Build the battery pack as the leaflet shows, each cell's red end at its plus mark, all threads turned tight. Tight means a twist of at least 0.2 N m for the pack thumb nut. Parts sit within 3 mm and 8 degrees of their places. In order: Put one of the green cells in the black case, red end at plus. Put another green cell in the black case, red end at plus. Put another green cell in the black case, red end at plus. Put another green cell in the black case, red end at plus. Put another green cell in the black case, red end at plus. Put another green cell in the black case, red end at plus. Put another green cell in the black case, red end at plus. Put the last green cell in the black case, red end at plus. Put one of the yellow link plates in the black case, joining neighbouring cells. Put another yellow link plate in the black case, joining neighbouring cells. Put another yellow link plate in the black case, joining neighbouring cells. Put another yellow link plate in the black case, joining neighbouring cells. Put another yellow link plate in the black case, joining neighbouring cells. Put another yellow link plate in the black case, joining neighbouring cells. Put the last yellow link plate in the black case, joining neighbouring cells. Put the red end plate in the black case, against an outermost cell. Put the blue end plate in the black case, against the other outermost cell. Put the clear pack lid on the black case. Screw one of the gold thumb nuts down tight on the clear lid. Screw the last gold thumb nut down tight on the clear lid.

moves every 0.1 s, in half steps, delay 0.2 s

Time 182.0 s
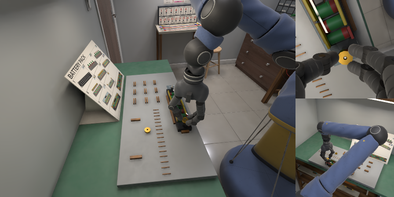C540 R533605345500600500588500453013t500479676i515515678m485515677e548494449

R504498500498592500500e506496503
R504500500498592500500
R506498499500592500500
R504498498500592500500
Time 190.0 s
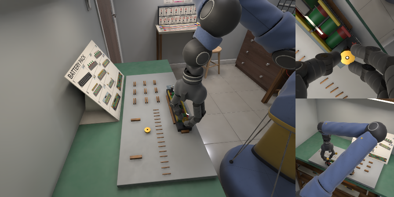C540 R532606345500600500565500424012t500483676i515519678m485517677e552488448

R506496501500598500500
R506496501500598500500e491518509
R506496501500596500500
R506496499500594500500
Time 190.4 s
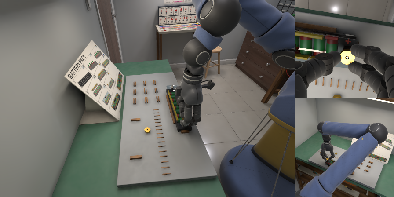C540 R533606346500600500498500400012t500483676i515519678m485517677e551490449

R506496497500592502500e493516507
R506496497498592502500
R506496499498588500500
R506496499500568500500e502496500
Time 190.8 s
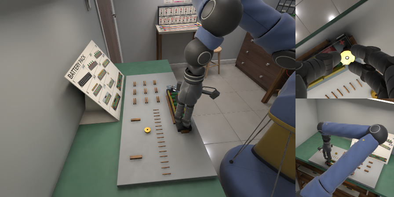C540 R533606346500600500434500425012t500483676i515519678m485517677e550493449

R504496498500544500500t500508497i500494498m500495499
R504496498500526500500t500502499i500498499m500498499
R504496500500514500500t500499500i500501500m500501500
Rt500498500i500502500m500502500
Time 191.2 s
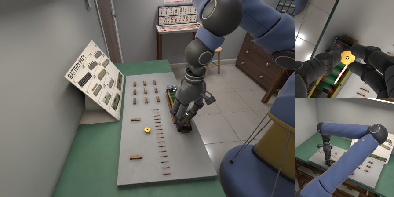C540 R534606345500600500412500453013t500483676i515519678m485517678e550492449

Rt500496500i500503500m500503500
R502496498t500495500i500504500m500504500
Rt500496500
Rt500497500
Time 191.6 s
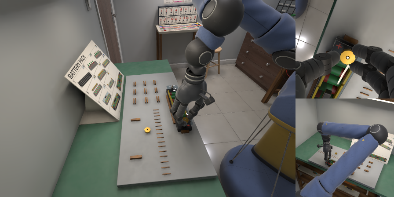C540 R534605345500600500410500457020t500479677i515523678m485521678e550492449

R502498500500494500500t500498500i500499500
R502496502500460500500i500499500
R500494502500424500500t500499500
R500494500500408500500
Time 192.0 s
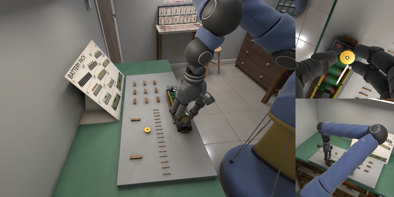C540 R534606345500600500412500452025t500476677i515524678m485523678e550491449

R500496500500404500500e502496500
R500498500502404500500
R498498500500404500500e500498500
R498498498500404500500m500501500
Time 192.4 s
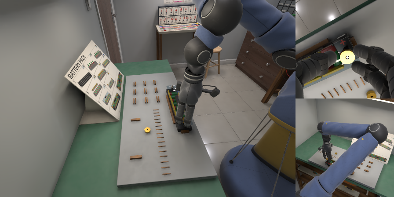C540 R533605346500600500463500407025t500475677i515523678m485523678e552489449

R500498500500404500500e502498500
R500496498500404502500
R500496498500404502500
R500496496502404500500e503492494
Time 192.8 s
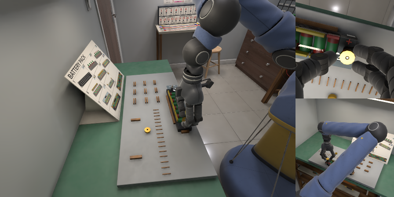C540 R532605345500600500542500409025t500475677i515523678m485524678e553487448

R500498496502404500500
R500498496500404500500
R502496496500406500500e502494496
R504496496500404500500
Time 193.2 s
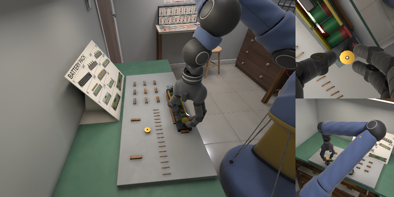C540 R532605345500600500591500459025t500475677i515523678m485524678e554484446

R504498496500404500500
R504498496500404502500e505492494
R504496496500404502500
R504498496500404500500e505494494
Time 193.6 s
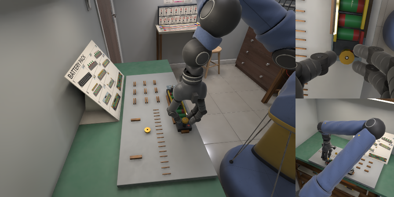C540 R532605344500600500596500530025t500475677i515523678m485524678e556481444

R504498498502406500500
R504496498502404500500e505492494
R506496499500404500500
R506498499500404500500
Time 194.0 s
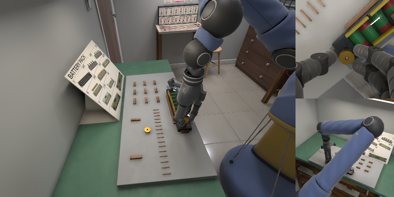C540 R532606344500600500560500580025t500475677i515523678m485524678e557479443

R506498501500404500500
R506496501500404500500e504492498
R506496501500404500500
R506496501500404500500
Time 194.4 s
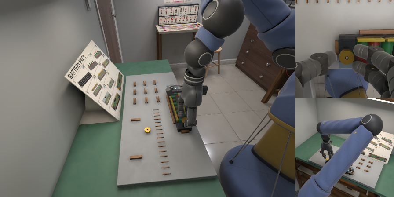C540 R533606344500600500492500600025t500475677i515523678m485524678e559475441

R506498501500406500500e506494499
R504498502500406500500t500505500i500495500m500495500
R502498504500404500500
R504496502500406500500t500505500i500495500e508492497
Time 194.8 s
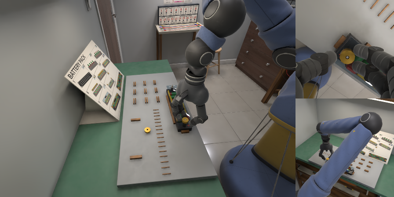C540 R534606344500600500428500570025t500475677i515523678m485524678e561472440

R504496502502436500500t500505500i500500499m500495500
R504496500500476500500t500505500i500501500m500495500
R502496498500496500500t500501500
R502498500t500502499i500498499m500499499
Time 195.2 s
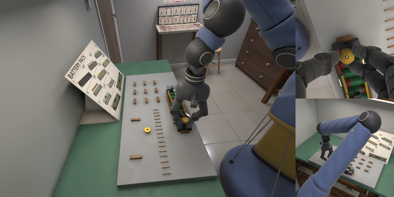C540 R534605345500600500402500521015t500481677i515521678m485518678e564470439

Rt500506497i500495498m500496498
Rt500510496i500492498m500494498e489514509
R502498500500506502500t500512495i500492497m500492497e485522513
R502496498500536502500t500508497i500495499m500494498e485522513
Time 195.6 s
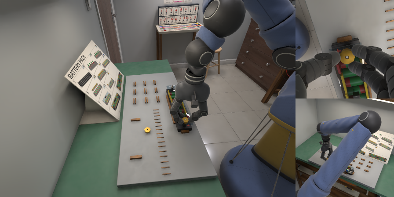C540 R534606345500600500402500521013t500482676i515520678m485517678e563470440

R502496496500572500500m500495498
R500496496500594500500
R500496496500598500500t500509497i500494498
R500498496498598500500t500510496i500493497m500493497e485522511
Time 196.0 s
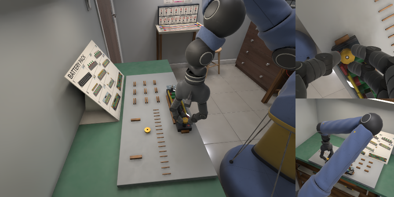C540 R534606344500600500416500554013t500482676i515519678m485516678e561473441

R500498498498596502500
R500496498500596502500i500493498e485520509
R500496498500598500500
R500496498500596500500
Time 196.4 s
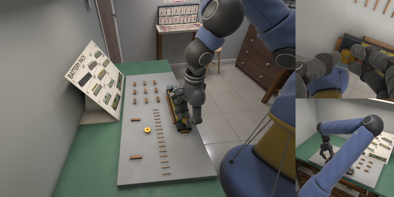C540 R533606344500600500474500597012t500483676i515519677m485516677e559476442

R500496500500596500500e487518507
R500496500500598500500
R500496502500598500500
R500496502500596500500e489520509
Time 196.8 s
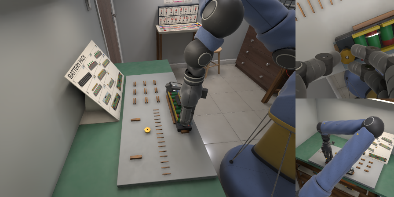C540 R532606344500600500553500585012t500483676i515519678m485516677e556480443

R500496502500596500500
R500496502500598500500
R502496502500598502500e491518509
R502496502500596502500
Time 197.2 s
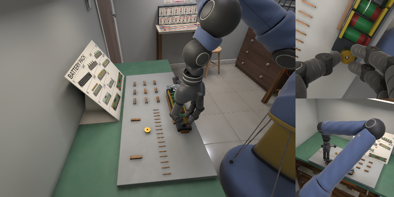C540 R532606344500600500596500528012t500483676i515519678m485516677e555483445

R504496504500596500500
R504496502500598500500e489520511
R504496502500598500500
R504496502500596500500
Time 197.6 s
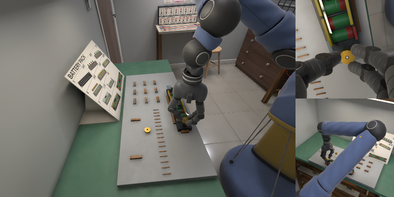C540 R532606345500600500594500466012t500483676i515519678m485516677e554485446

R506496503500596500500
R506496501500596500500e491520511
R506496501500596502500
R506496501498598502500
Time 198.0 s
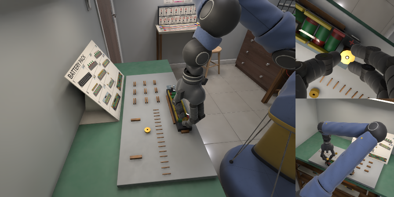C540 R532606346500600500547500412012t500483676i515519678m485516677e552487447

R506496499498596500500e491518509
R506496499500594500500
R506496499500594500500
R506496499500594500500e493516507
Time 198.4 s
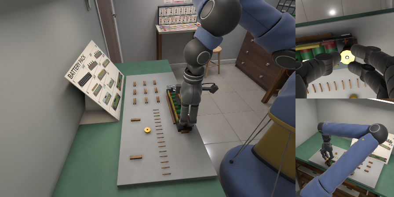C540 R533606346500600500477500403012t500483676i515519678m485516677e551490449

R506496499498592500500
R504496496500574500500e500502502
R504496498500550500500t500509497i500494498m500494498
R504496498500530500500t500504498i500497499m500497499
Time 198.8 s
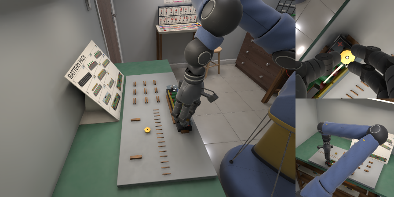C540 R533606346500600500418500443012t500483676i515519678m485516677e550491449

R502496498500516502500t500499500i500501500m500501500
R502496498500508502500t500498500i500502500m500502500
Rt500497500i500503500m500503500
Rt500497500i500504500m500504500
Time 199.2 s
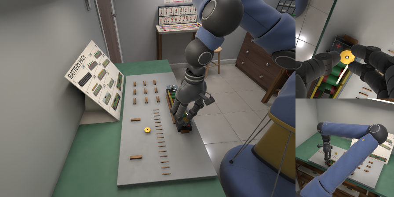C540 R534606345500600500410500456014t500481676i515520678m485517678e550491449

Rt500497500m500504500
Rt500497500i500502500
R502498500500498500500t500497500i500500501m500502500
R502496500500472500500i500499500m500502500
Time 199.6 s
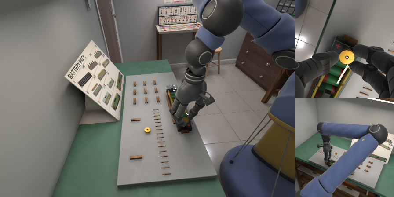C540 R534606345500600500410500457022t500478676i515524678m485521678e550491449

R502494500500434500500
R502494500500410500500
R500496502502404500500i500501500
R498496502502406500500i500501500e500496500
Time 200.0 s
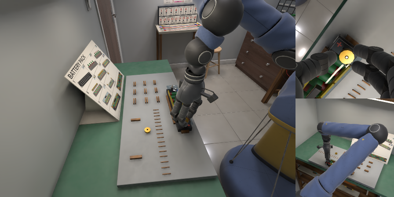C540 R533605345500600500428500430025t500475677i515523678m485523678e551490449

R498496500500406500500
R498498500500406500500
R500498500502404500500e502496496
R500496498502404500500
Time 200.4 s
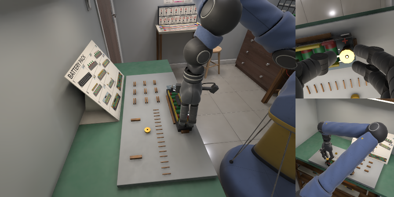C540 R533605346500600500492500400026t500475677i515524678m485524678e552488448

R500498496500406500500
R500498496500406500500
R500498496500404500500e502494496
R500496496500404500500
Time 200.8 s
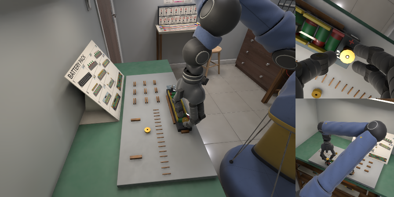C540 R532605345500600500559500419026t500475677i515524678m485524678e554485447

R502496498500406500500e502494496
R502496496500406502500
R502498496500404502500e505492494
R504498496502402500500
